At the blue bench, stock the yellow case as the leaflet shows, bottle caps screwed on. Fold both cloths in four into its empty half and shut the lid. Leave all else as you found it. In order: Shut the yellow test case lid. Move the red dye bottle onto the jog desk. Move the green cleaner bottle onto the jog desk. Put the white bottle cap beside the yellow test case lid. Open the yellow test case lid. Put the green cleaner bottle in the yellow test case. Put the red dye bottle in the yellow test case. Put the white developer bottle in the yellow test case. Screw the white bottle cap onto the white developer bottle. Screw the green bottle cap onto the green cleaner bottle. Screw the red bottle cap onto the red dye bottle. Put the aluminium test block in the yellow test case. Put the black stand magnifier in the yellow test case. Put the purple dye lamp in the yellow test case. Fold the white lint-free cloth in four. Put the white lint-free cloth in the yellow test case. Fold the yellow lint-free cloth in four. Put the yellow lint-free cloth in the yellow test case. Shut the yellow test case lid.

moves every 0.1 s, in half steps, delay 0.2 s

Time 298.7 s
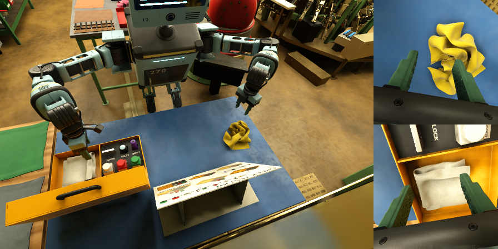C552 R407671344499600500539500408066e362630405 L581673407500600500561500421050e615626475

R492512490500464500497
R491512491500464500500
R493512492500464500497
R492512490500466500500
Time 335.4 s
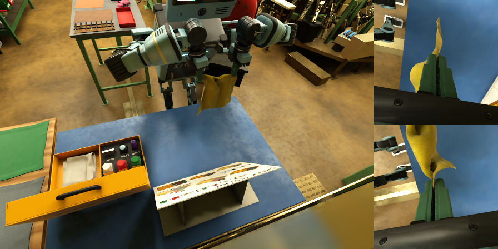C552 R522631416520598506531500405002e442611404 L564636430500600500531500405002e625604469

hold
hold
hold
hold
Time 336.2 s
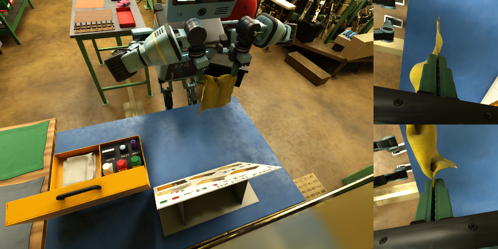C552 R522632416520598506531500405002e442611404 L564636430500600500531500405002e625604469

hold
hold
hold
hold
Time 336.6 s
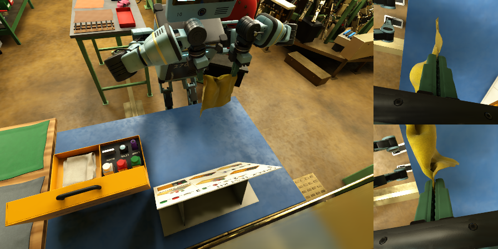C552 R522632416520598506531500405002e442611404 L564636430500600500531500405002e625604469

R496500498 L502500501
R495500497
R492500498 L504498502
R492500498 L504498502
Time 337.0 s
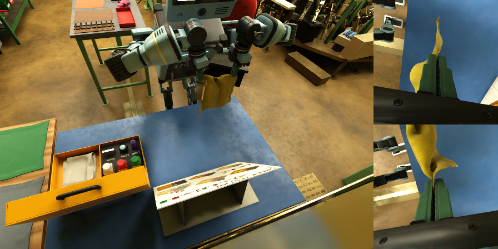C552 R521632416520598506531500405002e441611404 L564636430500600500531500405002e625604470

R493500497 L504500502e500494504
R493500497 L504500502e502488510
R492500498 L504498500e501486512
R492500498 L504498500e501486512
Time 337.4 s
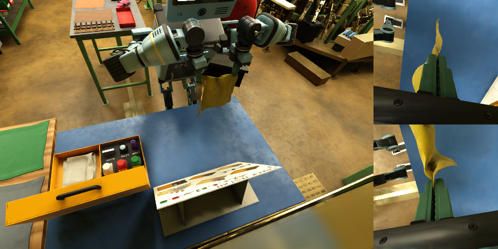C552 R520632415520598506531500405002e439611404 L565636430500600500531500405002e626603471

R493500497 L504500502
R493498497 L505500503
R493500497 L505500503
R493500497 L504498502
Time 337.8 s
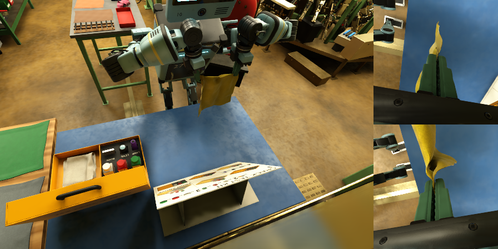C552 R518631415520598506531500405002e438612405 L566636430500600500531500405002e626601473

R492500498 L504498502
R490500498
R490500498502500501500 L504500502
R493500497 L504500500500502500500
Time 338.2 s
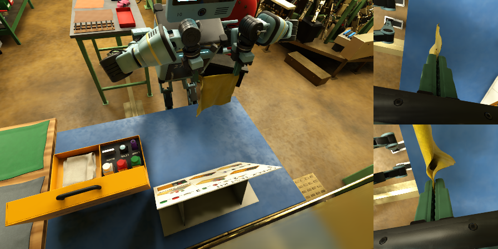C552 R516631414520598506531500405002e436612405 L567635431500600500531500405002e627601473

R493500497 L506500501
R493500497
R492500498 L504498502
R492500498 L504498502
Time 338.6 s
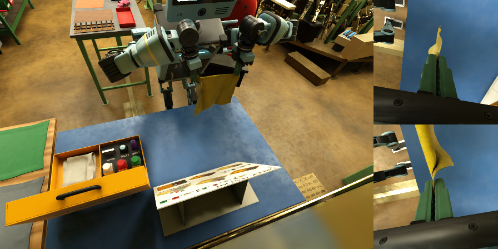C552 R515631414520598507531501405002e435613405 L568635431500600500530500405002e628601474

hold
R502500501 L500502500
hold
hold
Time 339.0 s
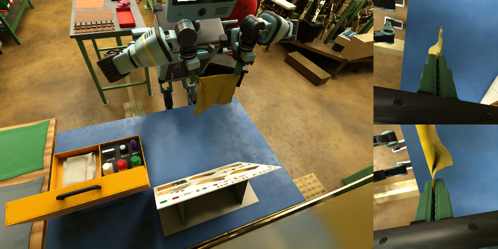C552 R514632414520598507531501405002e434613405 L568635431500600500530500405002e628601474

L500500500
hold
hold
hold
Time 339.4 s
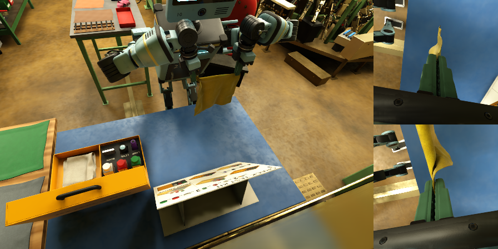C552 R514632414520598507531501405002e434613405 L568635431500600500530500405002e628601474

hold
hold
hold
hold
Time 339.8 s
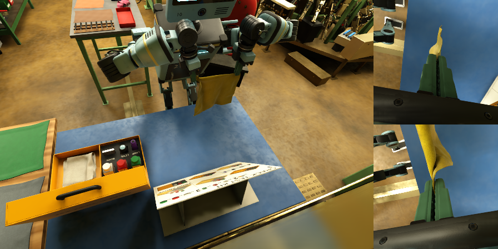C552 R514632414520598507531501405002e434613405 L568635431500600500530500405002e628601474

hold
R498508504 L499508506
R498520510 L496516514
R495528515 L493524519
R494534517 L494530517
R496538514 L498534504
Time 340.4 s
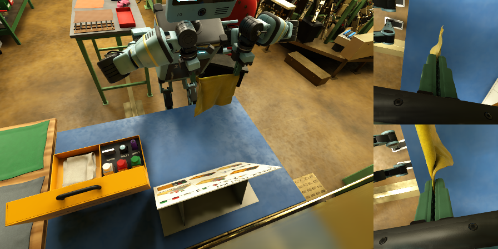C552 R513635416520598507531500405002e433615404 L567638434500600500530500405002e629603474

R500538504498500499500 L504532491
R504534486 L508528477
R507528475499500502500 L509524471
R511524467 L511520467
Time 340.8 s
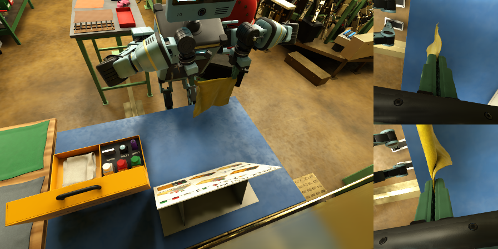C552 R513643417520598506531499405002e432619404 L567645433500600500531500405002e630606473

R511522466 L511520466
R510520465 L511518466e495506491
R510518465 L511516466
R510518463 L513516466
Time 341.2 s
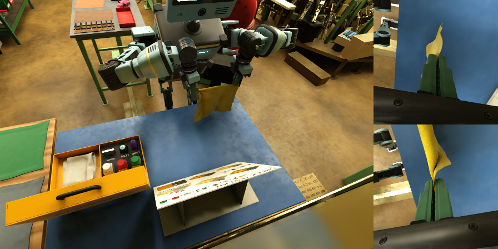C552 R516648410519598506531500405002e433622403 L569649426500600500530500405002e629609471

R512520464 L512520468
R511522466 L511522467
R511524467 L510524469
R508526468 L511526472
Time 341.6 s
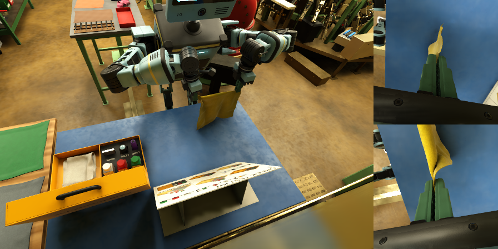C552 R518653401519598506531500405002e435625402 L572654417500600500530500405002e628612468

R507528470 L510528474
R509528471 L510528474
R509530471e505510498 L508528473
R508530473e503508499 L508528473
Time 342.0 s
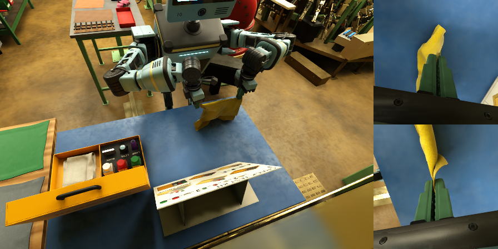C552 R520659394519598506531500405002e437629401 L574660411500600500530500405002e627615466

R508528473 L510528474
R509528471 L510528474
R509530471 L510530474
R507530470 L508528473e492510490
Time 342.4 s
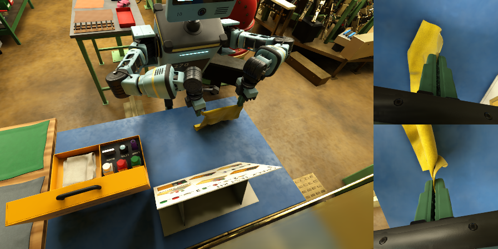C552 R522664389520598506531500405002e439631401 L576665406500600500530500405002e626619463

R506528472 L510526474e490506489
R506524478 L507520479
R505516485 L507514485
R502508490 L503508493
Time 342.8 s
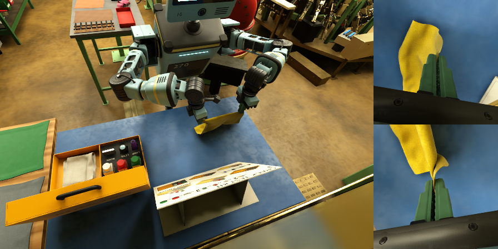C552 R524671383520598507531500405002e441634400 L578672400500600500530500405002e624621461

hold
hold
hold
L502500501
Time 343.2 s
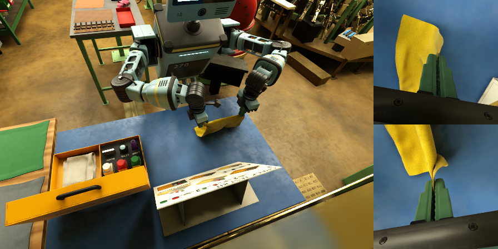C552 R525672381520598506531500405002e442635400 L578673399500600500530500405002e623622460

R497494505 L499494506
R495486515 L495484515
R492476527 L493472525
R489468534 L489464533
R486464540 L488460536500498500500
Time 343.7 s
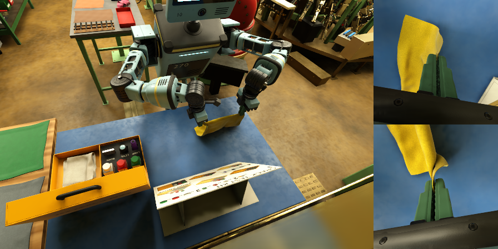C552 R524670384520598506531500405002e440633400 L577670402500600500530500405002e625620462

R486464540 L488458536
R489464539 L487458538
R488464541 L490458537e506474516
R488464541 L489460539e504472515
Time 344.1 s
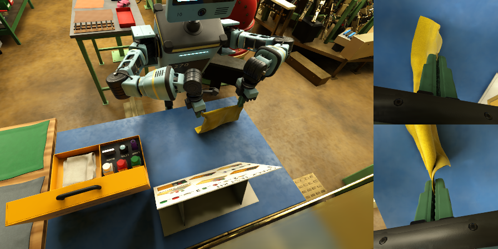C552 R521662393520598506531499405002e437630401 L574660410500600499531499405002e627616465

R488464541 L486460540
R486466540 L486462540
R486468540 L488464541
R488466541 L487466542
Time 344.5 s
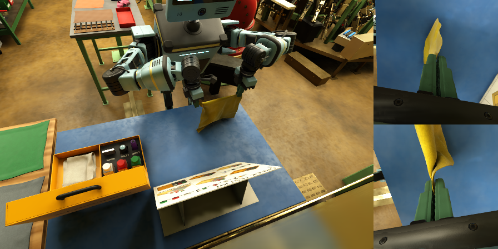C552 R518655401519598506531499405002e435626402 L572653417500600499531499405002e628610469

R487468542 L484466543501500498500
R484470543e488474508 L485468546
R484474545 L485472546e502476519
R485480548 L484480550
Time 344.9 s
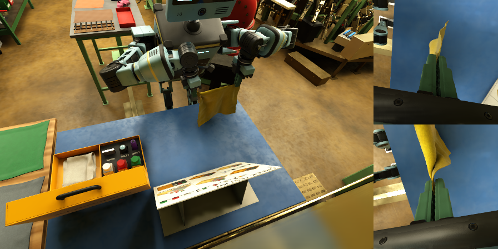C552 R516648410519598506531499405002e433621403 L569645427501600499531499405002e629606472

R486486551 L483486552
R485492546503500499500 L485490546
R489494534 L488494536
R493496521 L492498523
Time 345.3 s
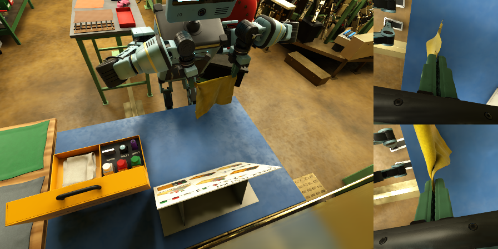C552 R512644421519598506531499405002e430618404 L565641438501600499531499405002e630603475

hold
hold
hold
hold
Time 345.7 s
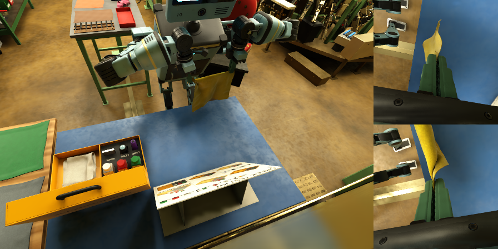C552 R511643425520598506531500405002e430618404 L564640442501600500531500405002e630602476

hold
hold
hold
hold
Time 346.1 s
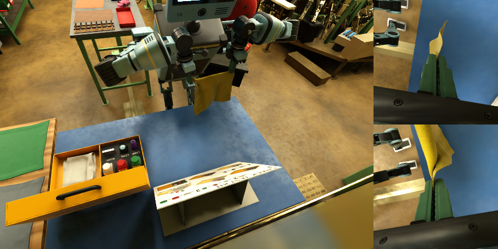C552 R511643425520598506531500405002e430618404 L564640442501600500531500405002e630602476

hold
hold
hold
hold
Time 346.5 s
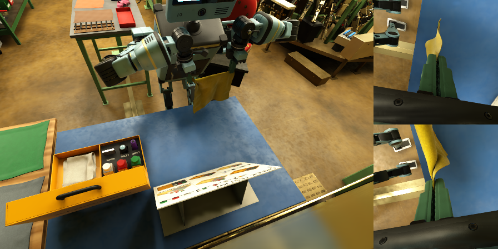C552 R511643425520598507531500405002e430618404 L564640442501600500531500405002e630602476

hold
hold
hold
hold
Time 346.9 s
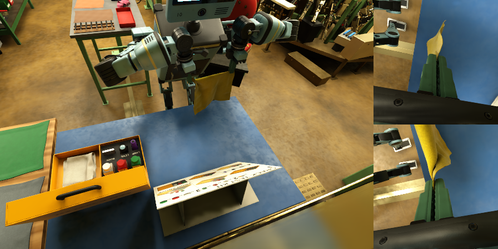C552 R511643425520598507531500405002e430618404 L564640442501600500531500405002e630602476

hold
hold
hold
hold
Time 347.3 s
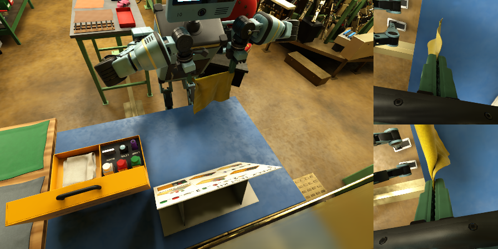C552 R511643425520598506531500405002e430618404 L564640442501600500531500405002e630602476

hold
hold
hold
hold
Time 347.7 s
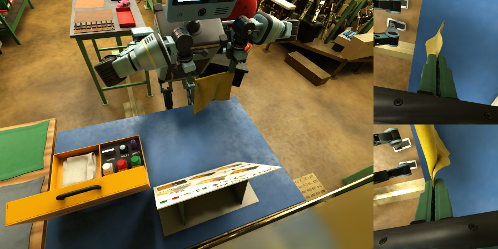C552 R511643425520598506531500405002e430618404 L564640442501600500531500405002e630602476

hold
hold
hold
hold
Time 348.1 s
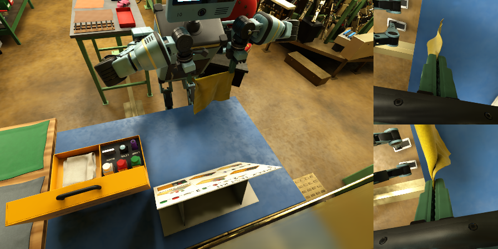C552 R511643425520598506531500405002e430618404 L564640442501600500531500405002e630602476

hold
hold
R501510494 L503508495
R503520488 L505520489
R506526478 L507526479502502501500
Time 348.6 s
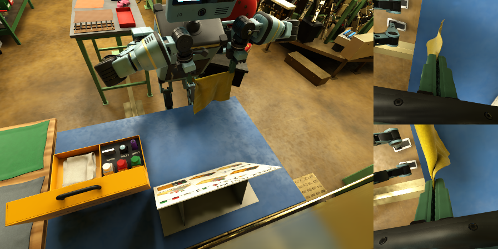C552 R511644424520598506531500405002e430618404 L564641441501600500531499405002e630603476

R510526469 L512526470e502514492
R513518462 L513518462e503510495
R514510460 L514512460e498510490
R513508458 L515508458e498510490
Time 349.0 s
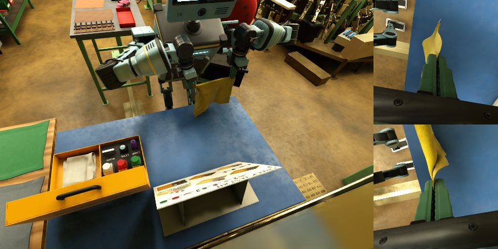C552 R513649418520598507531500405002e431622403 L566646435500600501531501405002e630606474

R513508458497500501500 L513508458e494508489
R513508458 L512508459
R513508458 L515506458
R513508458 L515506458
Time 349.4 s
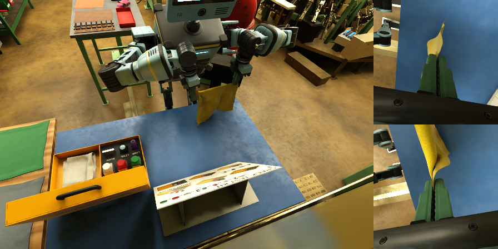C552 R516651409520598506531500405002e433624403 L569648426500600501531501405002e629608471

R513508458 L513508458
R513508458 L513508458
R513508458 L515508458
R512510459 L514510460e492504490
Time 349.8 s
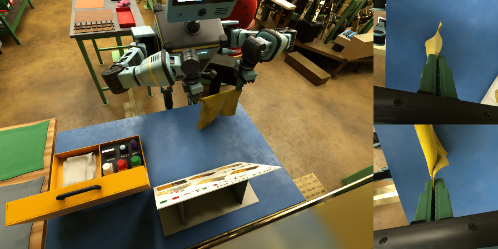C552 R519653398520598506531500405002e436625402 L572650415500600501531501405002e627610467

R514512460 L512514459e492506490
R513518462 L511518461e491510487
R510524463 L512524464e492514488
R510526465 L511526466e492514488
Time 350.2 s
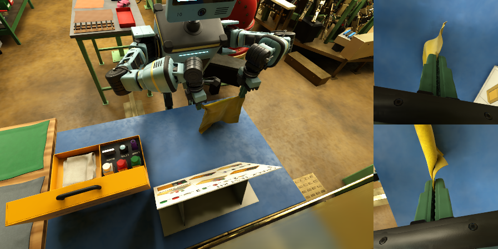C552 R522655391520598506531500405002e440627401 L575653408500600501531501405002e624612464

R510528469 L511528467e491512487
R510530469 L510530469
R510534469 L509532471497500501500
R508534473 L510534474
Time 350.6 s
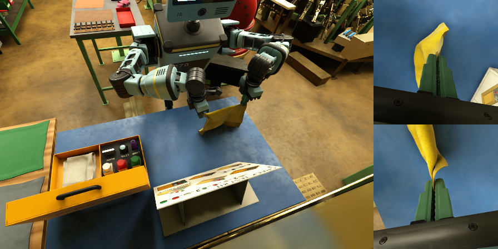C552 R525662382520598506531500405002e442630400 L577660400500600501531501405002e622615461

R507536475 L510534474
R507536475 L507536475
R506536477 L506538477
R506536477 L509536476
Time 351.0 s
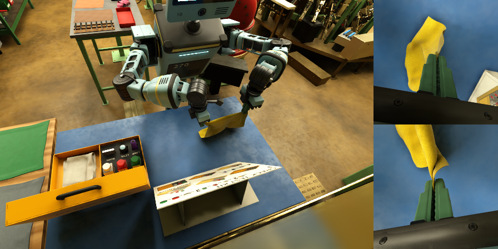C552 R526670377520598507531500405002e445633400 L579668394500600500531500405002e621619459

R508536477 L508534477
R507530481 L507528481
R502520486 L504522486
R502508492 L503510493
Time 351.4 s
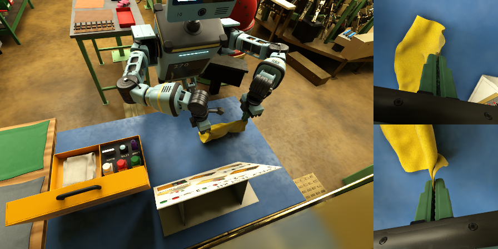C552 R528677373520598507531500405002e447637400 L581674390500600500530500405002e619624456

hold
hold
hold
hold
hold
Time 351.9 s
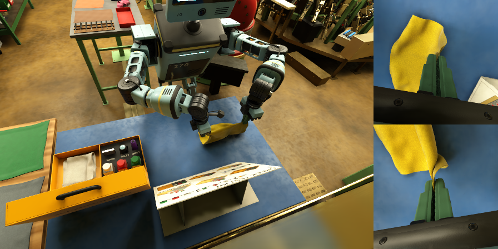C552 R528678372520598506531500405002e448638400 L581676389500600500531500405002e618624456

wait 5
R496490509 L498488508
R494476517 L494476517e507480508
R493462525 L492462527
R491454529 L490456531
R490454531 L489456533
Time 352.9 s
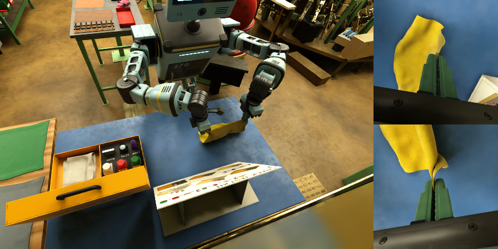C552 R527672376520598506531500405002e446635400 L580669393500600499531499405002e620621458

R489454533 L490454531
R489454533 L489454533
R490454531 L489454533503500499500
R489454533 L489456534e504472515
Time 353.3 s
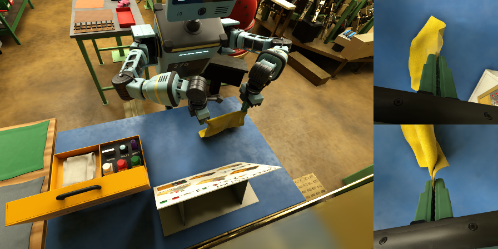C552 R525663382520598506531499405002e443631400 L578661399500600499531499405002e622616461

R488456536502498501500e489472504 L490458537502500501500e506472516
R486460540504498502500 L488460541504500502500e508478517
R487462542505500503500 L487462542505500503500
R486468544505500503500 L486468544506500501500
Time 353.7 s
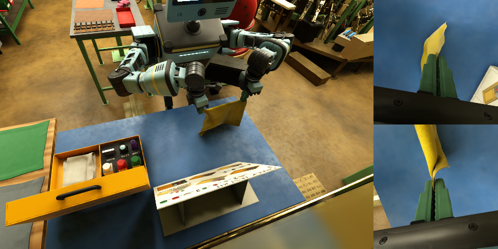C552 R522652391519598507531501405002e440625401 L575650409499600501531502405002e624611464

R486466544505498503500 L486468544506500501500
R485468548505498503500 L485470546506500501500
R485470548505498503500 L485470548507500503500
R484472550508498502500 L484474550507500503500
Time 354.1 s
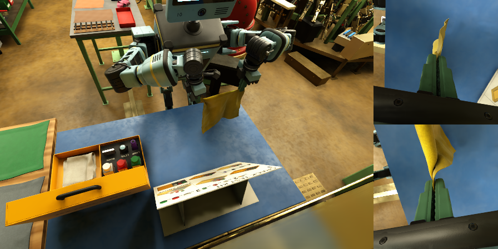C552 R519645401518598511532505405002e438622402 L571643419499600506531506405002e625608467

R483476552510498502500 L483478552508500502500e504482515
R482484553509498504500e489488504 L482484553510500502500e505486513
R481490555511498505500e489490504 L481488555512500503500e506492511
R483494556512498503500e489496504 L483494556514500504500e508496510
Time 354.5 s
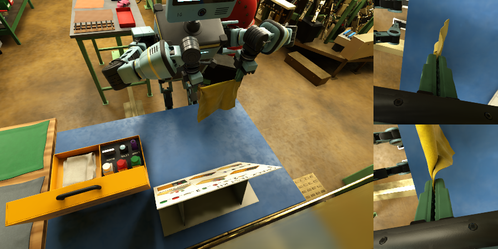C552 R515641411516597517533511406002e436619403 L568639429497599511531511406002e626605470

R483496556512498503500e490500502 L483496556514500504500e508498510
R480496557512498503500e490500502 L483498556512500503500e508498510
R480498557514498504500e491502500 L480500557512500503500e508500510
R482500558514496504500e493502501 L480500557514500504500e507500508
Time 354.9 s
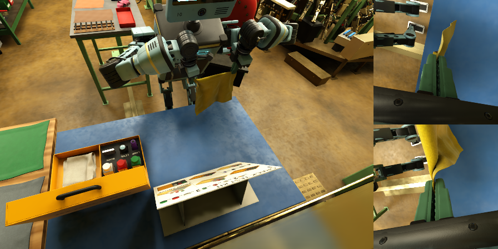C552 R511640426513596526534520408002e434619403 L564638443494598520530521407002e628604473

R482504558514496504500 L483502556515500505500e507502508
R480508557515498505500 L483506556515500507500e509504509
R480510557515498505500 L482510558515500505500e508506506
R480508557515496505500 L481510555515500505500e506504505
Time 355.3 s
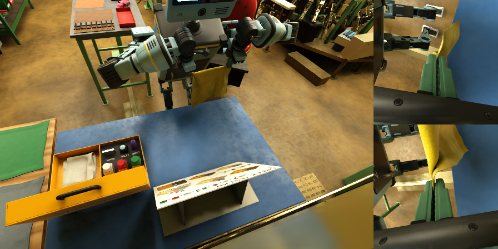C552 R506641438509593536535531412002e432620403 L560639455490595530529532410002e630604475

R482510553515496507500 L482510553515500505500
R486510544511498505500 L486508544512500503500
R489506533508498502500 L490506531507500503500
R492502516 L495502515505500503500
